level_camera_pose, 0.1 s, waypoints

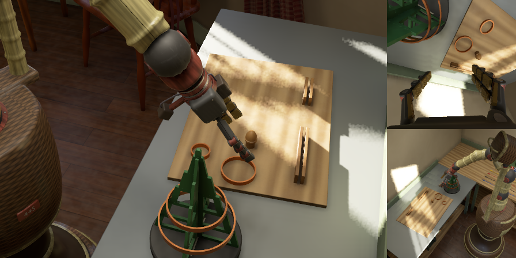R 107 763 769, 52 84 12, -23 0 97, 109. Camera 963, 1 70 72, 100 -1 0
R527691442552584512477500597109

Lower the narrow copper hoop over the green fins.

R527703449552584512478500597106
